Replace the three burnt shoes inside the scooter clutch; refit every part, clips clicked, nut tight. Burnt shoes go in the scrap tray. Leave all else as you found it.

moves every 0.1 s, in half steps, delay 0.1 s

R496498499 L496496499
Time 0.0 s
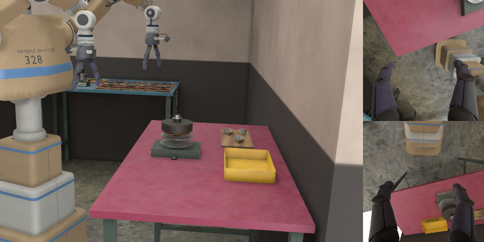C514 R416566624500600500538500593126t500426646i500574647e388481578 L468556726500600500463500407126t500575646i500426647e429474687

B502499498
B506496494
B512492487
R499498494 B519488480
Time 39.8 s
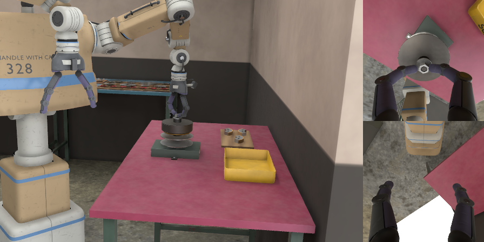C514 R427566527500600500575500566126t500426646i500574647e382481498 L501598643500600500550500413020t500519631i500482630e499492602

hold
Li500505500
L497498500500490500500i500505500
L496498499500450500500t500498500i500501500
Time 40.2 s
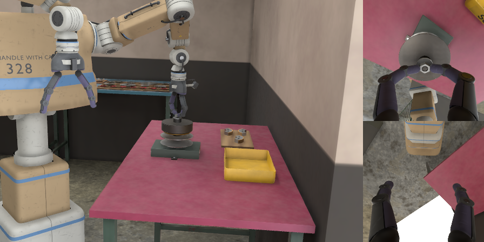C514 R427566527500600500575500566126t500426646i500574647e382481498 L500598644500600500550500413018t500521630i500487631e499492602

L497498497500408500500t500495499i500504497
L497496497498386499500t500493497i500508494e497490503
L497496497500386500500t500492496i500512493
L497496500500382500500
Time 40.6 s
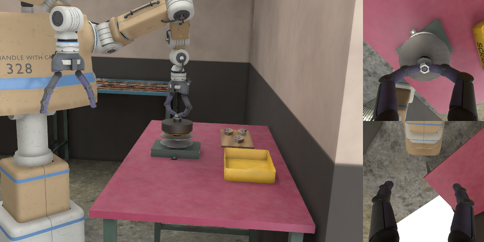C514 R427566527500600500575500566126t500426646i500574647e382481498 L500598643500600500592500460015t500518629i500487630e498491603

L498496499500382500500t500493497i500513493e497492503
L498496499501382498500
L498496499500384500500
L500496500500382500500e496492505
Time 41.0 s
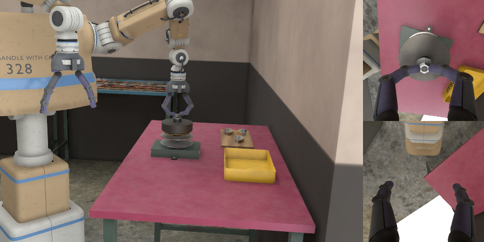C514 R427566527500600500575500566126t500426646i500574647e382481498 L500598643500600500591500541015t500518629i500487630e498490604

L500496500500382500500
L499496502500384500500
L500496503500384500500
L500496503502382501500e498492506
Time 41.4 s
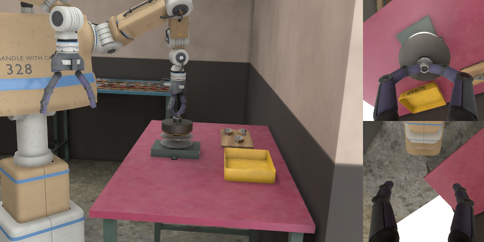C514 R427566527500600500575500566126t500426646i500574647e382481498 L500598642500600499529501596015t500517629i500487630e497488605

L500496503502384501500
L500496503500382500500
L499496504500384500500
L499496504500384500500
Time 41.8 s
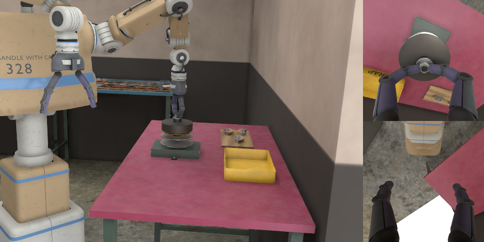C514 R427566527500600500575500566126t500426646i500574647e382481498 L501598642500600500440500580014t500517629i500487630e497486606

L499496504500382500500
L498496506501386498500e497492510
L498496506502396501500t500495498i500509496
L496496505502434501500t500499499i500503499
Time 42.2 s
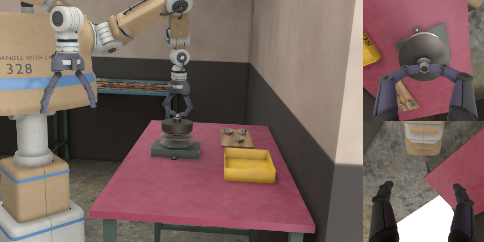C514 R427566527500600500575500566126t500426646i500574647e382481498 L501598643500600500402500521014t500517629i500487630e496485608

Lt500501500i500499500
Lt500503500i500497500
Lt500505500i500494500
Lt500506500i500491499
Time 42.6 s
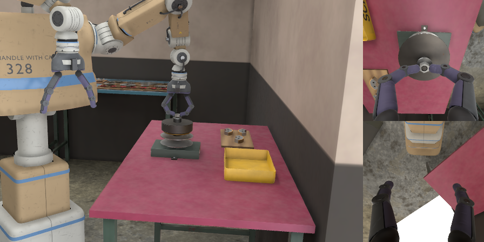C514 R427566527500600500575500566126t500426646i500574647e382481498 L501597643499600500400499501021t500521630i500483631e496485608

Lt500502500i500493499
Li500497500
L497498500498510499500
L497498500498550499500
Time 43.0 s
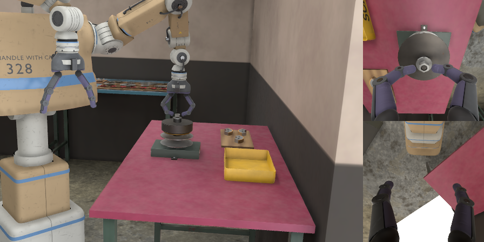C514 R427566527500600500575500566126t500426646i500574647e382481498 L501597643500600500400500502030t500523630i500477630e496485608

L497498500500592500500
L497496497500614500500
L497496497500616500500e502506491
L496496499500616500500
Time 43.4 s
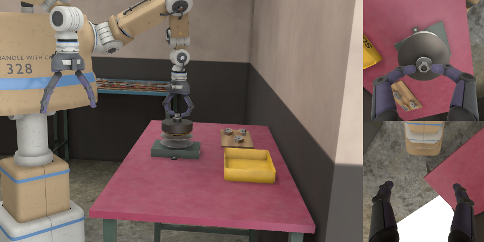C514 R427566527500600500575500566126t500426646i500574647e382481498 L501598643500600500421500561029t500523630i500478630e497486606

L494496501500616500500
L494498501500616500500
L496498502500618500500e501506496
L497496500498616499500
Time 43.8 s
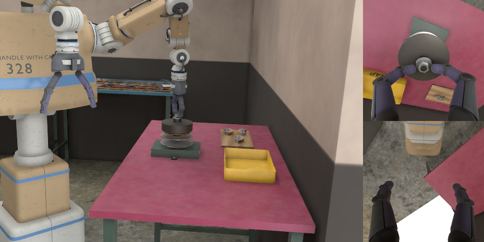C514 R427566527500600500575500566126t500426646i500574647e382481498 L501598643499600500504500600029t500523630i500478630e497488605

L494496501498614499500
L494496501500616500500
L496498502501614498500
L496498502500614500500
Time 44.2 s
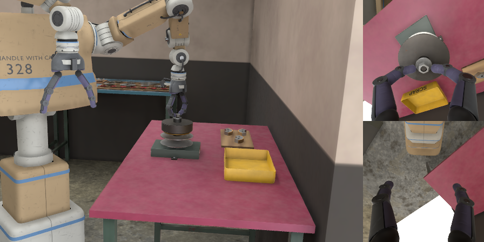C514 R427566527500600500575500566126t500426646i500574647e382481498 L500597643500600500569500572029t500523630i500478630e498489604

L496496502500616500500e503504497
L497496500500616500500
L497498500500616500500
L496498502500618500500
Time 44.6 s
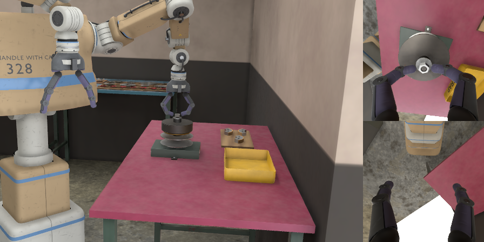C514 R427566527500600500575500566126t500426646i500574647e382481498 L500598643499600500599501487029t500523630i500478630e498491603

L497496503498618499500t500494500i500505500e503504497
L499496502498616499500
L499496502500606500500i500505500
L496496502500564500500t500502500i500505500
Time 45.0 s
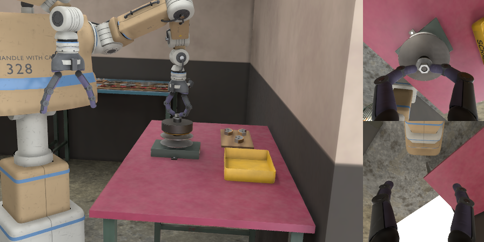C514 R427566527500600500575500566126t500426646i500574647e382481498 L501598643500600500565500424021t500519630i500482631e499492602

Li500505500
Li500505500
Li500505500
L497498500501490498500t500498500i500501500
